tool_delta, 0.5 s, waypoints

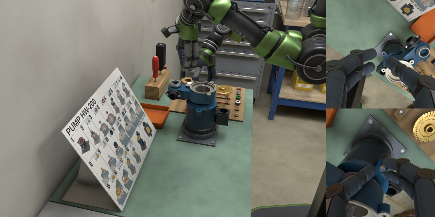R 170 584 1127, -2 98 -22, 84 13 52, 12, tips 0 -15 146, 12 12 146, -12 15 147. L 77 406 940, 0 100 0, -36 0 93, 13, tips 0 16 146, 12 -15 147, -12 -15 147. Base. Camera 740, 1 52 85, 100 -2 0

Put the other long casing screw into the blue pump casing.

R495495469500500500501t500500500i500503501m500500500 L500500500500500500501t500500500i500500500m500500500 B500500500
